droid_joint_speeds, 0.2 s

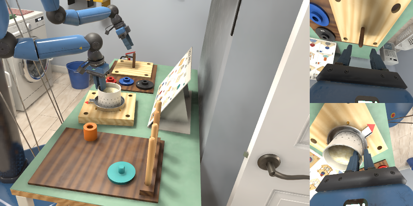R joints -23 -5 99 5 -87 -37, 402 -59 118, 9 14 -99, -87 50 -1, 18. L joints 32 7 90 21 -75 -43, 531 406 168, 49 -9 -86, 17 98 -1, 55. Torso joints 830. Base. Camera 529 -1092 664, 11 85 -51, 99 -8 9

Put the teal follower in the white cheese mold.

[-0.01, 0.00, 0.09, 0.00, -0.09, 0.02, 0.81, 0.00, 0.00, -0.01, 0.00, 0.00, 0.00, 0.41, 0.000, 0.000, 0.000, 0.00]
